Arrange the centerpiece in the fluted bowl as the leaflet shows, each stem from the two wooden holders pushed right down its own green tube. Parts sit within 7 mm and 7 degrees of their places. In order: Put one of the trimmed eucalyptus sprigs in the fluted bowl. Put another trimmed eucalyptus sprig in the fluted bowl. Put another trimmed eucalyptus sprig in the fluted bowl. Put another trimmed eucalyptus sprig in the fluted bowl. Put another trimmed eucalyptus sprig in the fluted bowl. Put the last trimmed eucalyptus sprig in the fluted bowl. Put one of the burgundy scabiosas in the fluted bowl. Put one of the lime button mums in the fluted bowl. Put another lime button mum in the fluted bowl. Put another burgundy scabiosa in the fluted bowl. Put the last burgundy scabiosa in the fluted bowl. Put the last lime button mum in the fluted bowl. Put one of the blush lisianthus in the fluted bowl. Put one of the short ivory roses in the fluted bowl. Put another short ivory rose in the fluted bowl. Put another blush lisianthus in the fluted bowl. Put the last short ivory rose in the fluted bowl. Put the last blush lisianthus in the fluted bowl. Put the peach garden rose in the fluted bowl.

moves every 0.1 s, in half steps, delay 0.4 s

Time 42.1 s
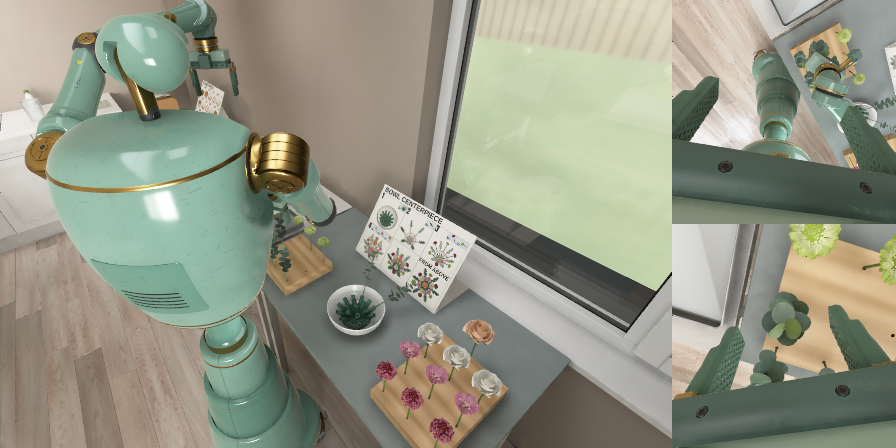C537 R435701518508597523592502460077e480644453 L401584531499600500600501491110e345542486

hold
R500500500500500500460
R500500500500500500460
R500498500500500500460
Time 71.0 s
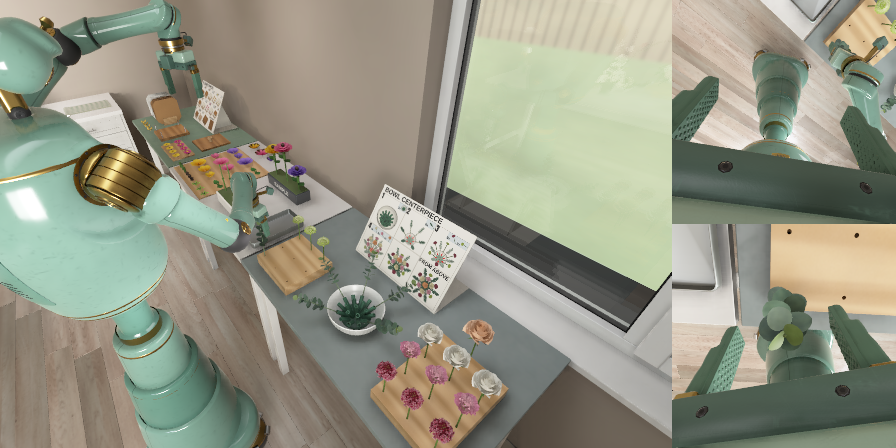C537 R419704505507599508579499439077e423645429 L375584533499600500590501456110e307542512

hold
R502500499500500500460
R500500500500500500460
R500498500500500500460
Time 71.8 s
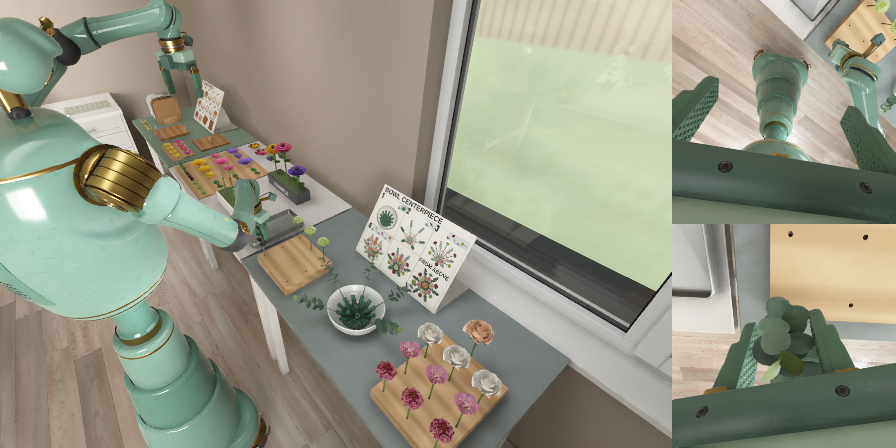C537 R419709506507599509579500439044e422645430 L375584533499600500590501456110e307542512

R506426495503506501500
R514420487504512505500e524498482
R530424466508518507500
R546432447512524507500
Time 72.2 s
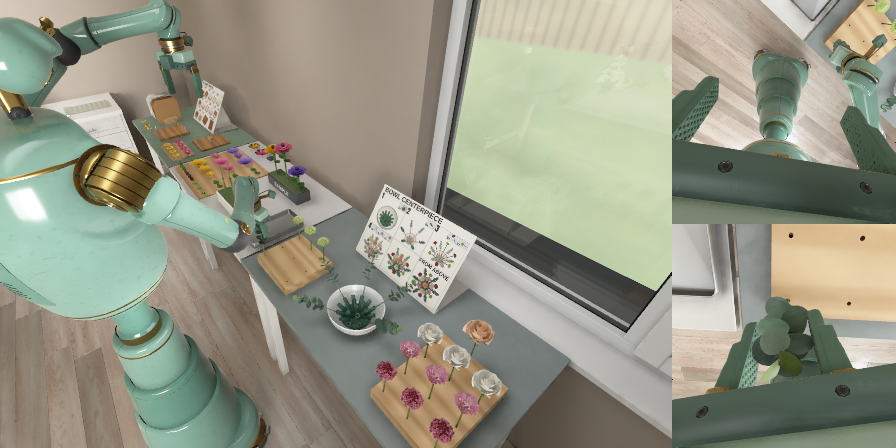C537 R419705506507599510579501438042e423645429 L375584533499600500590501456110e307542512

R555448434512526507500
R560460425512528507500
R561472420515530508500
R561482418515532508500
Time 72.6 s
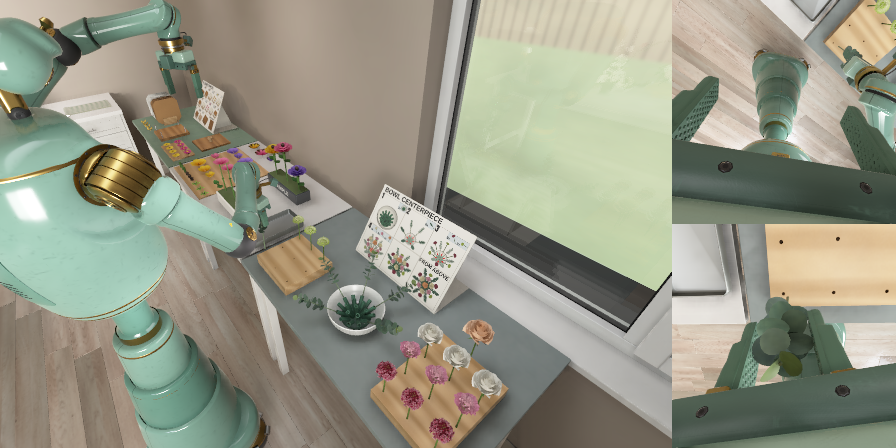C537 R423690502505599514573505432042e428645424 L375584533499600500590501456110e307542512

R558488417515532508500
R557492415517532507500e511486384
R555498416517530507500e497484386
R555502416517532507500e487482389
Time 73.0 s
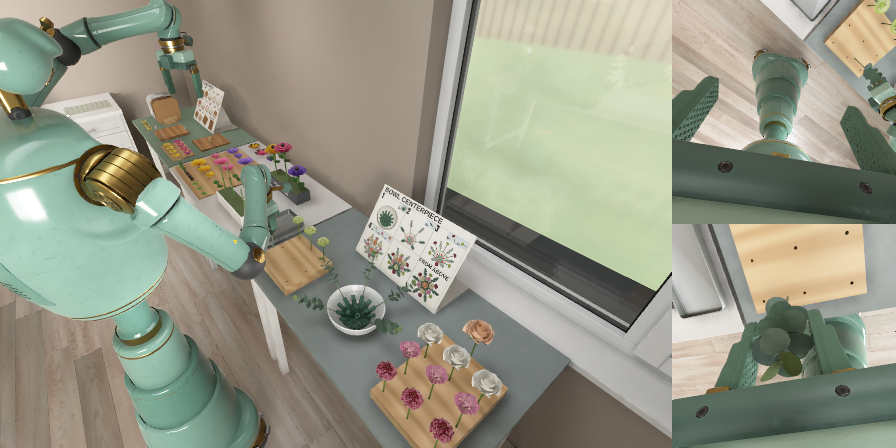C537 R436681485504597525555519419042e437646404 L375584533499600500590501456110e307542512

R553504417517532507500e476482394
R551508420516532506500e462486403
R548510419516532506500e450488413
R548514419516532506500e439492423
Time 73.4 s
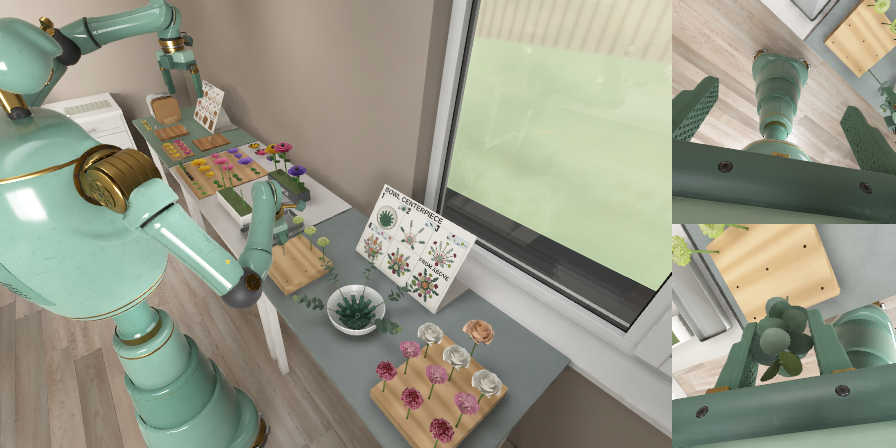C537 R447679469505594535536531412042e439643380 L375584533499600500590501456110e307542512

R548516419518532505500
R547518418518532505500
R544522417515532504500
R544524415515532504500
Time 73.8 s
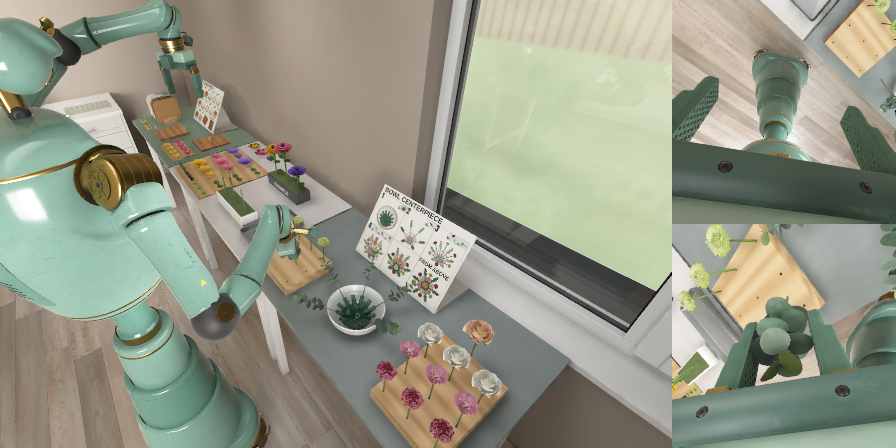C537 R459681449510588546510545411042e431640358 L375584533499600500590501456110e307542512

R544528415518534505500
R543532413518532505500
R542536411517532503500e448504489
R542538411515532504500e456506496
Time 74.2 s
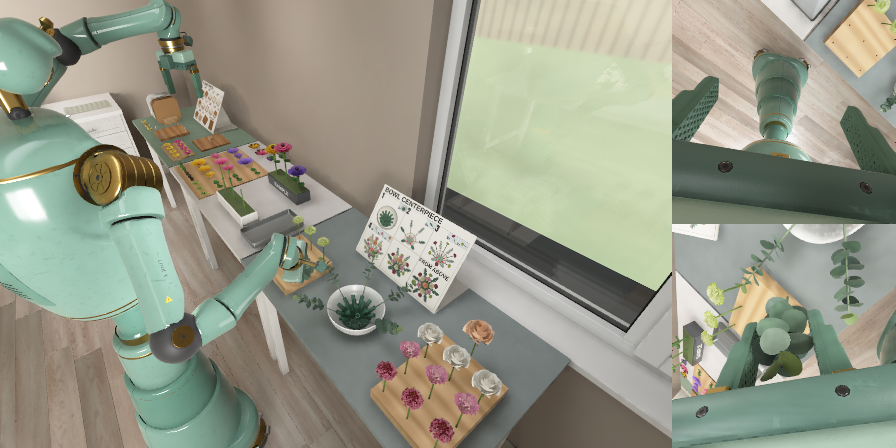C537 R469685432518582554488556418042e417638346 L375584533499600500590501456110e307542512

R541544414515530504500
R538546422514528502500
R532548436512524501500
R524548453510520502500
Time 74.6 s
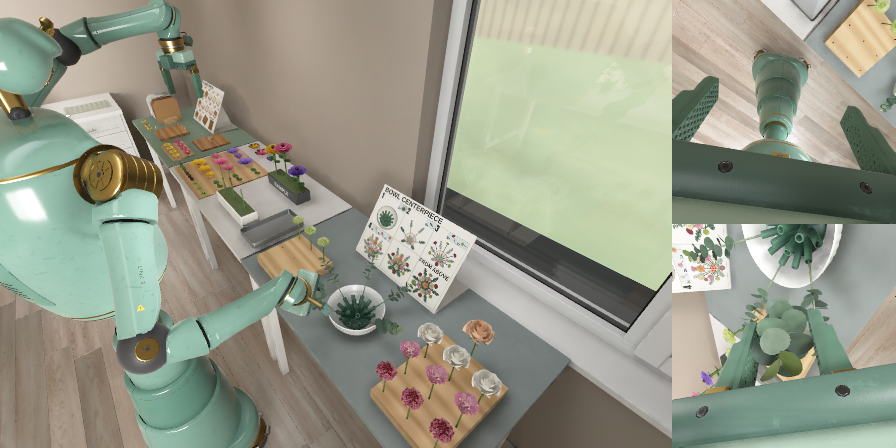C537 R477691415528577558470564430042e405637341 L375584533499600500590501456110e307542512

R517546476505514502500
R512540497503508501500
R507524505
R502508504
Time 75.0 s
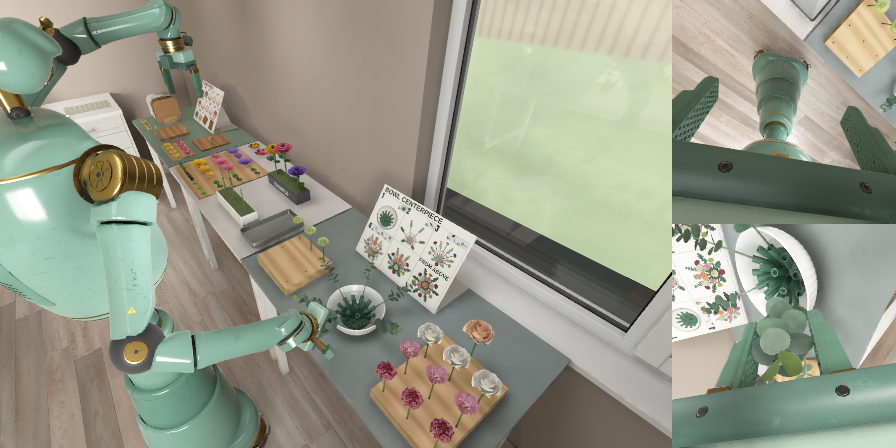C537 R486702397539570559455571446042e400639342 L375584533499600500590501456110e307542512

hold
hold
hold
hold
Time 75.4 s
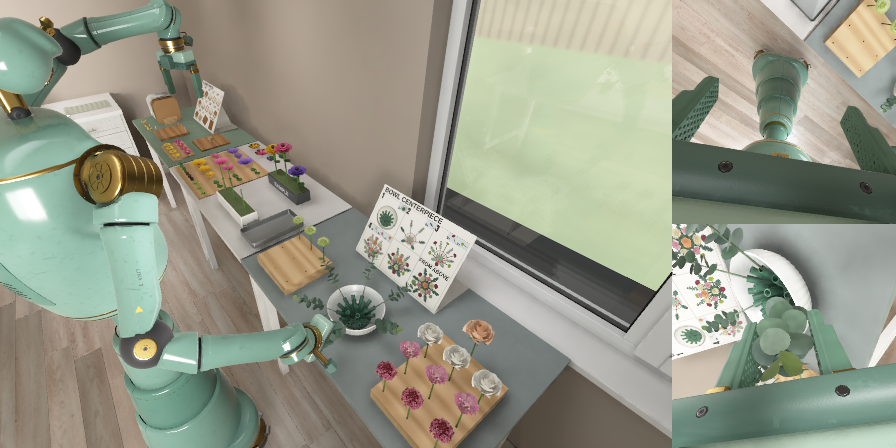C537 R489709395541569559451572450042e401643346 L375584533499600500590501456110e307542512

R502504504
R506512508
R511522519
R514530529
R514532533
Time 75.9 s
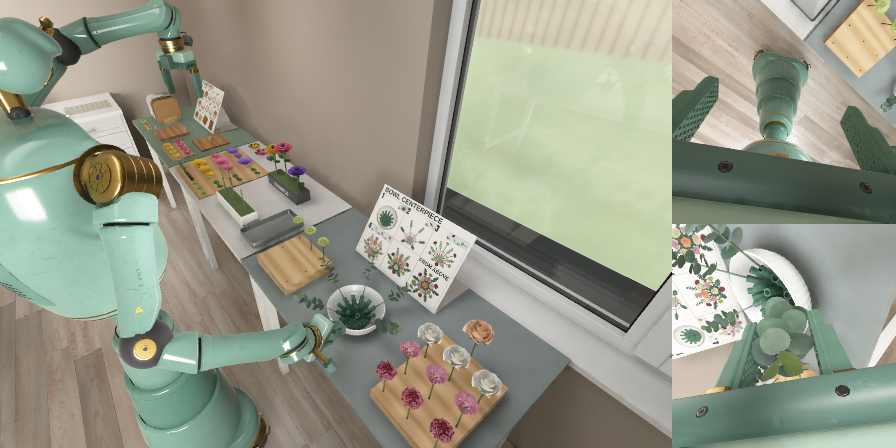C537 R488709395541570559451571450042e401643346 L375584533499600500590501456110e307542512

R512526530
R506514517
hold
hold
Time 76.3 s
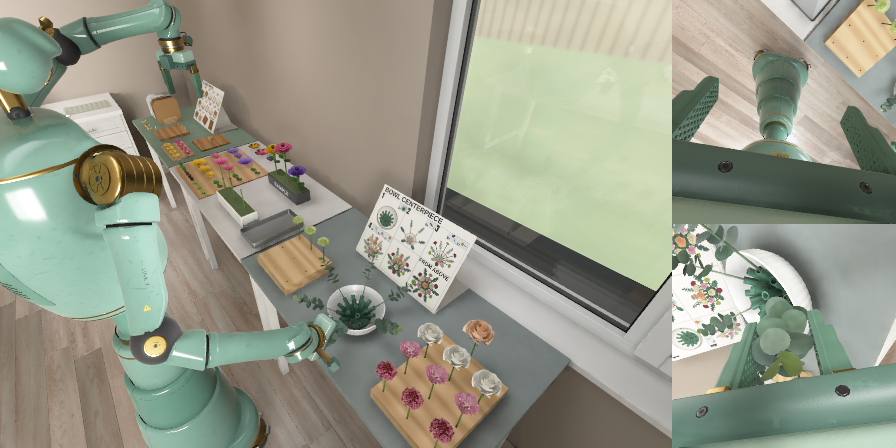C537 R490713399541569559451572450042e404646351 L375584533499600500590501456110e307542512

hold
R501502502500500500524
hold
hold
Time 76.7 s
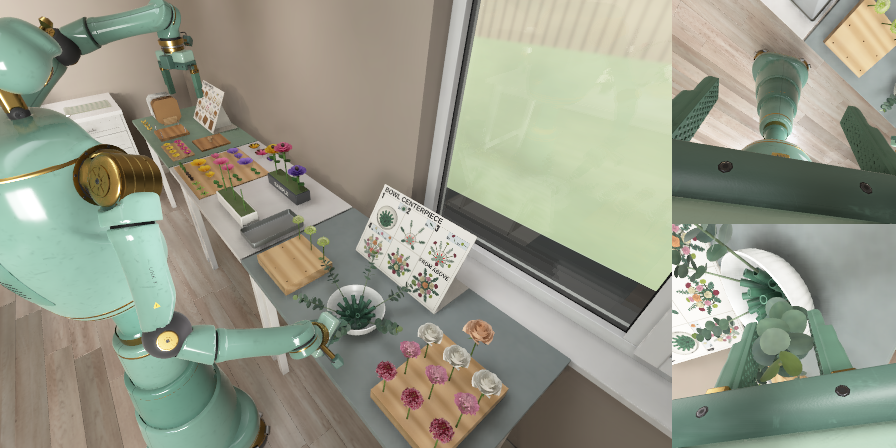C537 R492717403542569559452572450042e406648354 L375584533499600500590501456110e307542512

hold
R497496495498500501500
R492484475494498501500
R489472454489496501500
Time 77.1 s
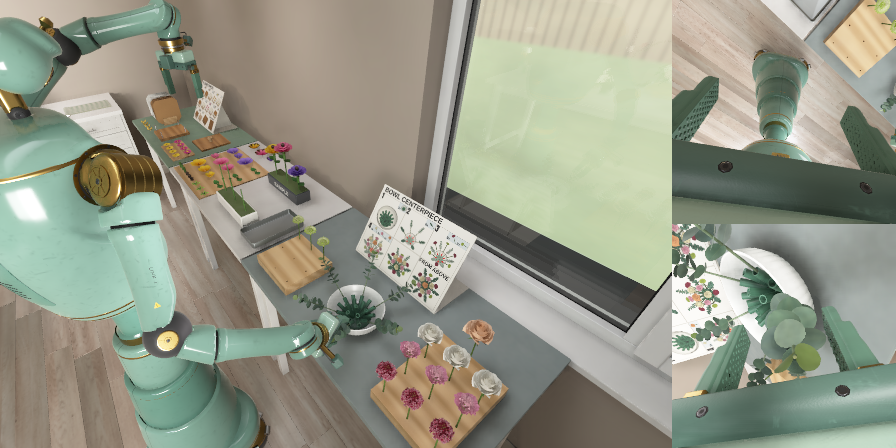C537 R492717404542569559452572450066e406648355 L375584533499600500590501456110e307542512

R498470441481490502500
R512474437471486505503e529462459
R525482441467482505500
R534486446465482506509
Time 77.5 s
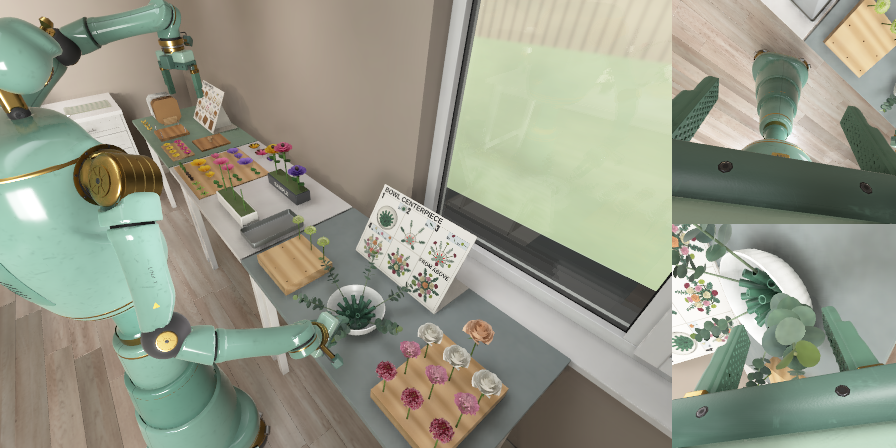C537 R492716402541571558452570448066e406647353 L375584533499600500590501456110e307542512

R538488451465482506500
R538490453468482507510
R539490457468482507500
R542490458468482507500
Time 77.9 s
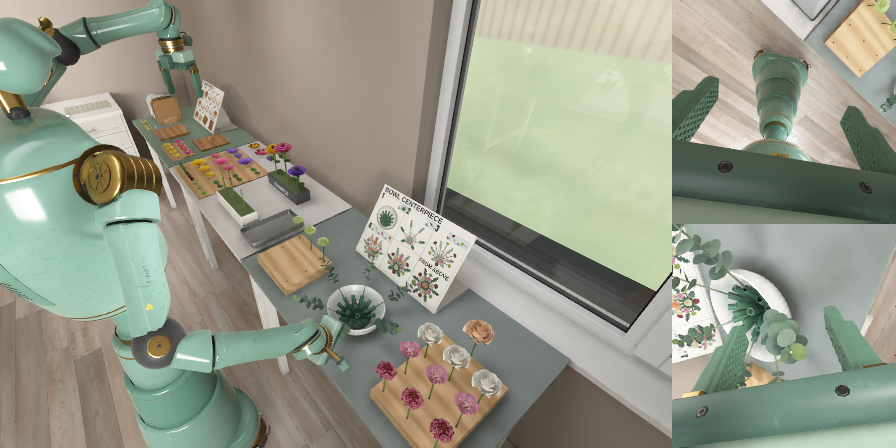C537 R494711389534581547456558432069e411639344 L375584533499600500590501456110e307542512

R544490461469480508500
R547490464467480509500
R550490465467480509500
R553492468469480508500
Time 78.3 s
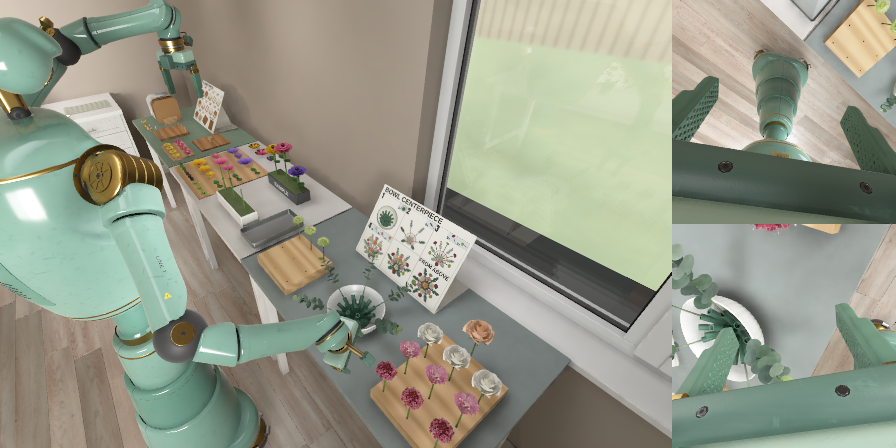C537 R502708378525592529464537414088e424631342 L375584533499600500590501456110e307542512

R551496473473482508500
R546504480477486507500
R528520489487492504500
R510534498
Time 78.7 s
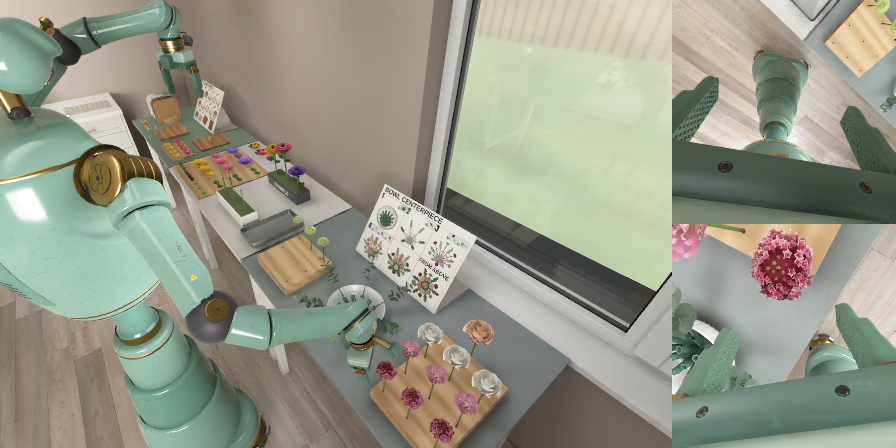C537 R512707370516598509476513404088e439624348 L375584533499600501590501456110e307542512

R499526503
R498510501499500498500
hold
hold
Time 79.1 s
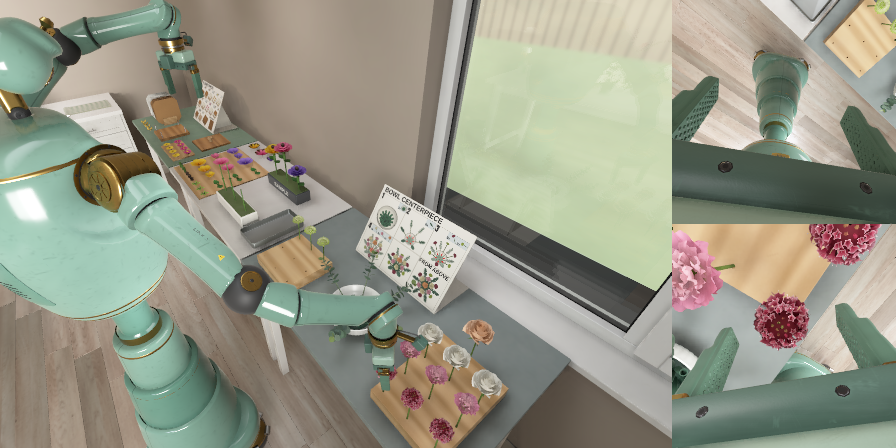C537 R521707366510599495486496401088e451623362 L375584533499600501590501456110e307542512

hold
R498500501
R498500501500500500460
R498500501500500500460
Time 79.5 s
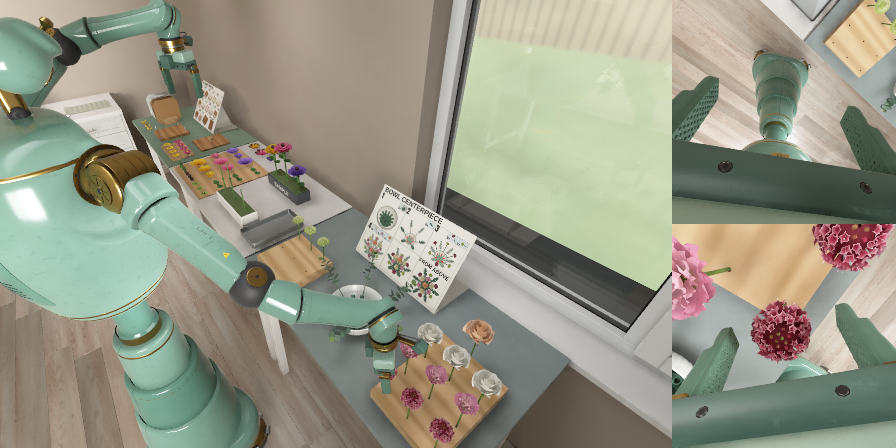C537 R522711365510599494486495401088e451625366 L375584533499600500590501456110e307542512

R500500500500500500460
R500500500500500500490
R500498500500500500490
R500498500500500500490
R499484498
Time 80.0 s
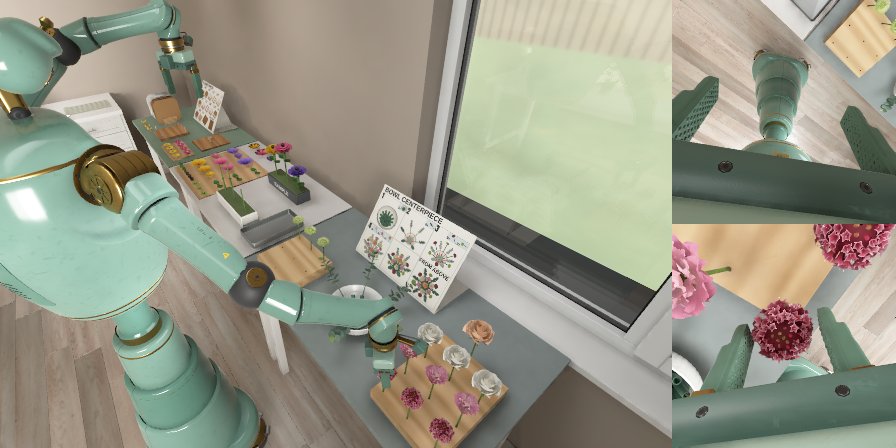C537 R522711366510599494486495401059e451625365 L375584533499600500590501456110e307542512

R499460498
R498432501502500499500
R496414506
R487410519509504496500
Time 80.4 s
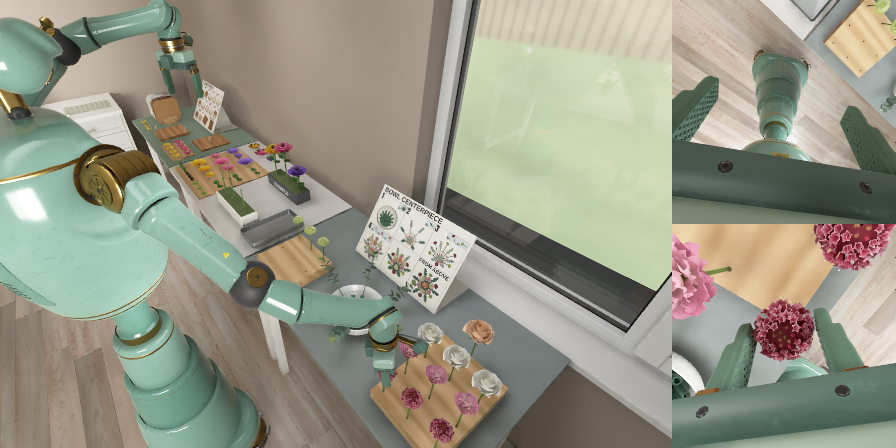C537 R522711366510599494486495401053e451625366 L375584533499600500590501456110e307542512

R476412538516508488500e462474430
R461430552521510483500
R450448562524510482500
R441470566526512481500
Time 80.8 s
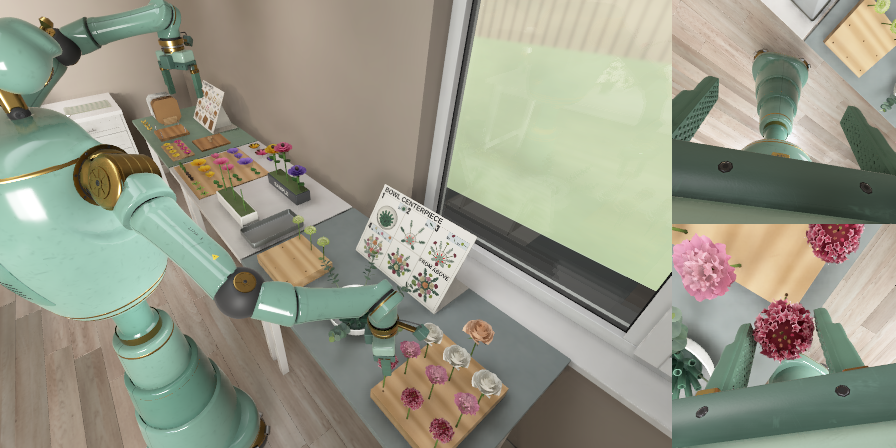C537 R521696367512599495486497401053e449618355 L375584533499600500590501456110e307542512

R436488566528514480500
R435504564528516480500
R435514560526516481500
R435522558525518479500
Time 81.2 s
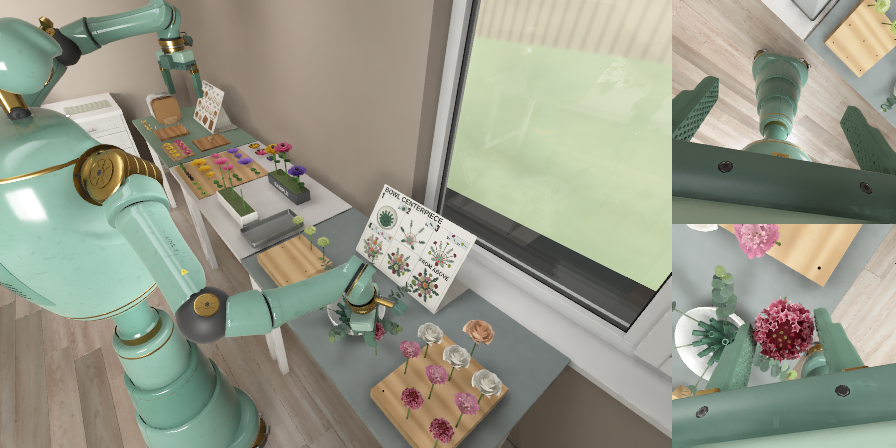C537 R514684377523597507480512403053e438616341 L375584533499600500590501456110e307542512

R432528552524518482500
R431536551524518482500
R431544546524520482500
R431548542523520483500
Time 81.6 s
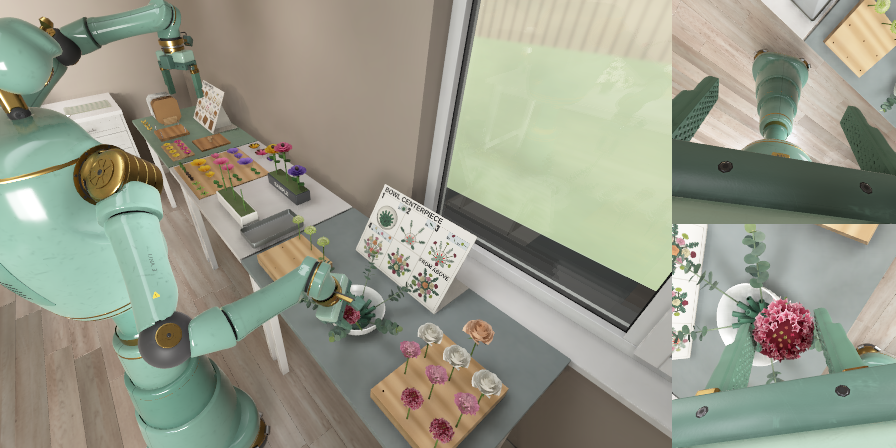C537 R499684392541588523472536411053e421626336 L375584533499600500590501456110e307542512

R433552536521520483500
R441556530518518487500
R454556524515514490500
R471552518512510492500
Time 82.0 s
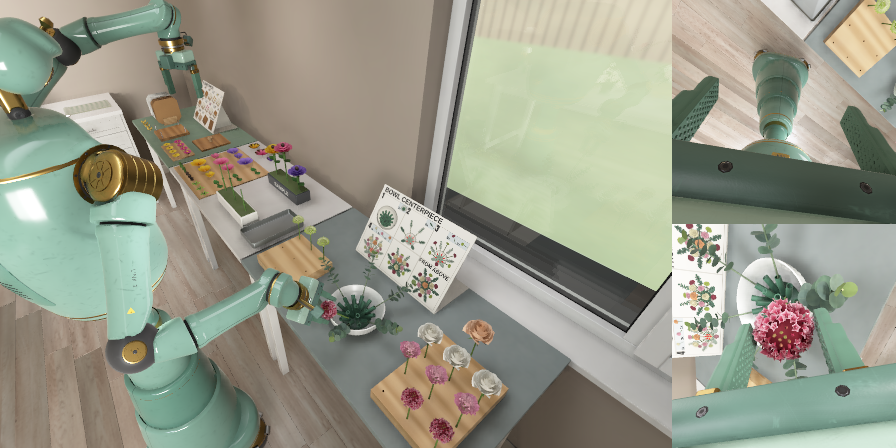C537 R484693402556577531466555424053e398640343 L375584533499600500590501456110e307542512

R491546513506508495500
R502534508
R502516504500502500500
hold
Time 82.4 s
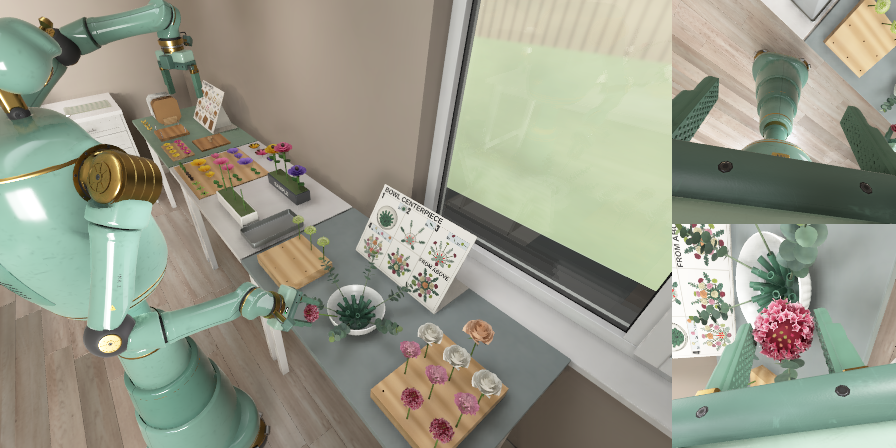C537 R473704409566567533464568436053e376648356 L375584533499600500590501456110e307542512

hold
hold
hold
R508504503
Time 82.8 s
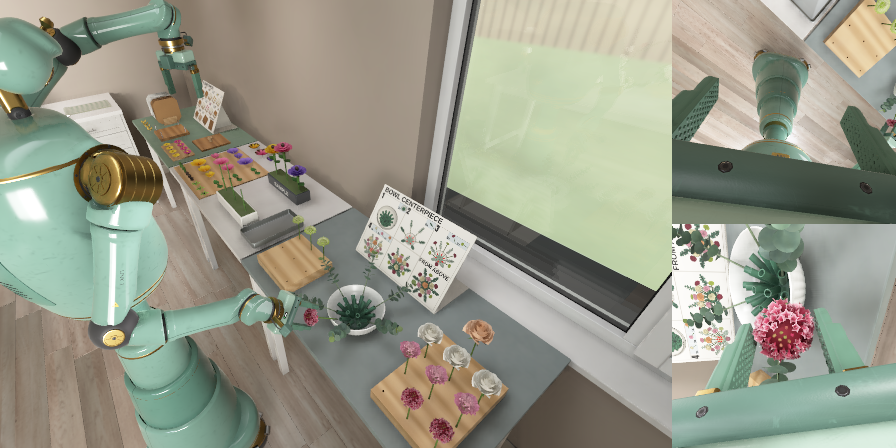C537 R473710410568565532463569438053e374651362 L375584533499600500590501456110e307542512

R515508508
R522518514
R526528518
R527532520
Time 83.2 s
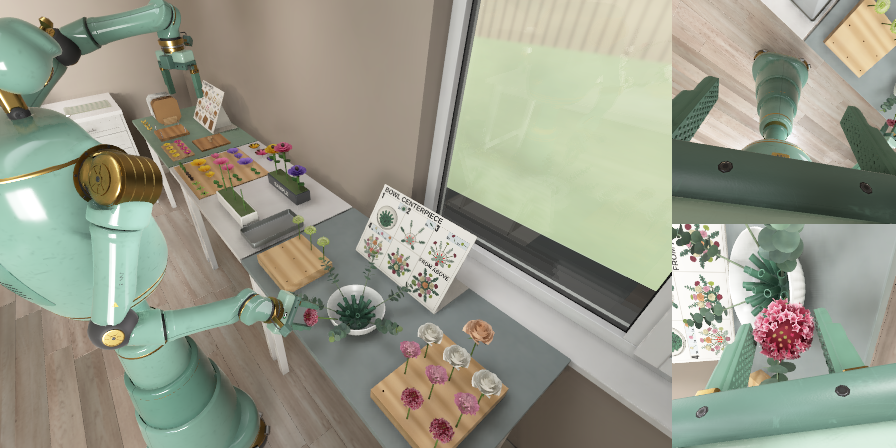C537 R473710410568565532463569438053e374651362 L375584533499600500590501456110e307542512

R525526519
R514516511
hold
hold
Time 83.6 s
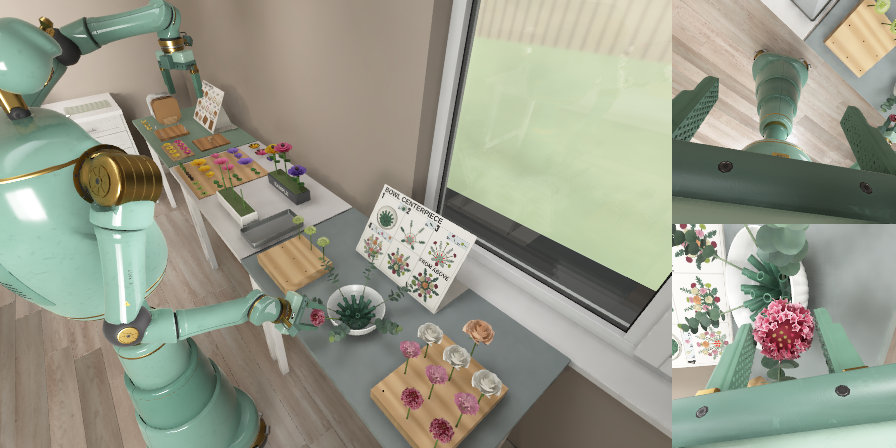C537 R478715414569565533463569438053e379653365 L375584533499600500590501456110e307542512

hold
R500500500500500500526
hold
hold
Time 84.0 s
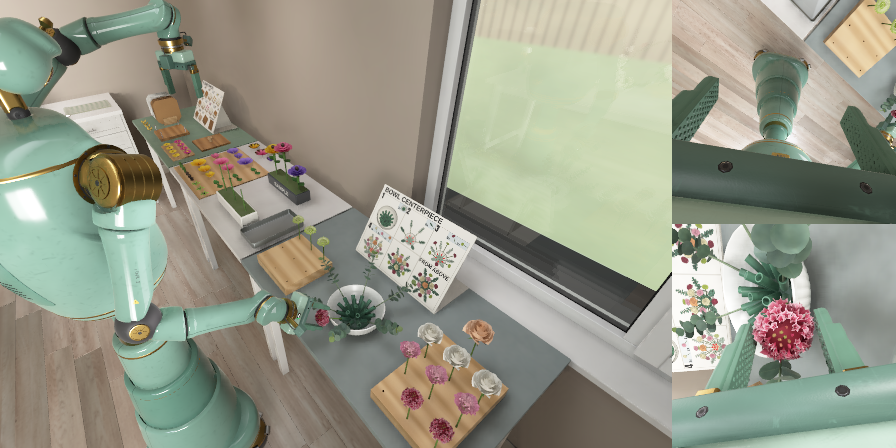C537 R480718416569565532463570438053e383655368 L375584533499600500590501456110e307542512

R500500500
R497496499
R484484490501498502500
R470468483499496503500
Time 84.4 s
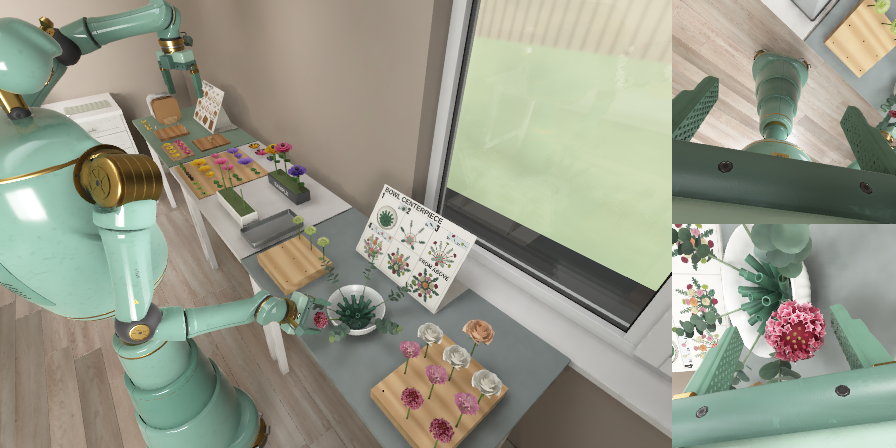C537 R480718416569565533463570438079e383655368 L375584533499600500590501456110e307542512

R464450499494490505500
R468440526491484509500
R477436558487480510500
R485438580484476512500
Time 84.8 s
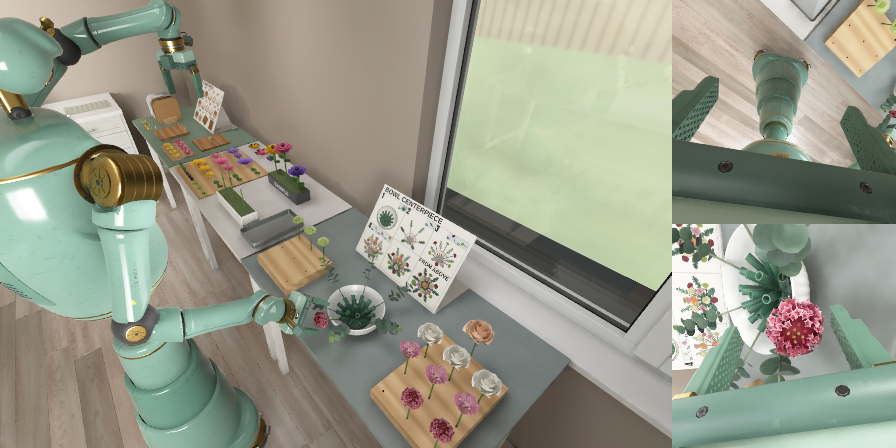C537 R478716414568566533463569438079e382654367 L375584533499600500590501456110e307542512

R492446595481474516500
R499456600479474517503
R503464603478474515500
R503470605477472513500
